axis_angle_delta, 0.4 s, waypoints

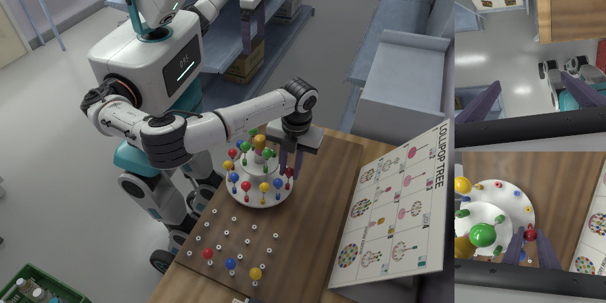R 507 -122 132, 0 0 -100, 100 -6 0, 26. L 250 299 259, 0 0 -100, 0 -100 0, 128. Base. Camera 612 -690 823, -31 61 -73, 92 40 -6

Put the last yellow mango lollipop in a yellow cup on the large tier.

right position: 0.0 0.0 1.3; gripper: 4.1
base: 0.0 0.0 0.0
